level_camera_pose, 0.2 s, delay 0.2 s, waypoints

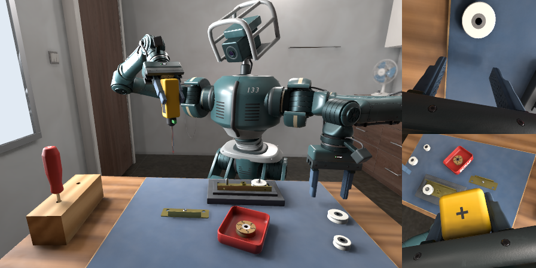R -80 74 642, 34 71 -61, -88 1 -47, 42. L 326 305 529, 0 100 0, -99 0 15, 64. Base. Camera 1147, 0 27 96, 100 1 0
R480519411534571439412501453042 L581576382500600500401500515064 B500500500

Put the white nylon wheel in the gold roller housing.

R480518410534571439412501453029 L580574372501600500401501515064
